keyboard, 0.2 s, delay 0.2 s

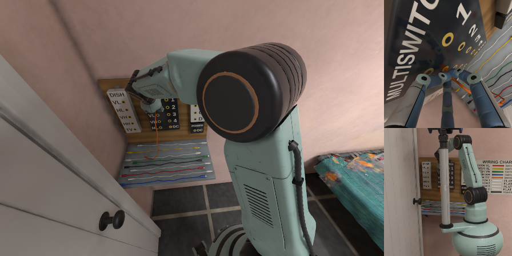R -187 378 546, -10 77 63, 12 64 -76, 0, tips 0 -1 142, 8 4 146, -9 3 146. Base. Head -25 43. Camera 1544, 0 69 73, 100 0 0

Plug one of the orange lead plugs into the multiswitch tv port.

> w1 z38
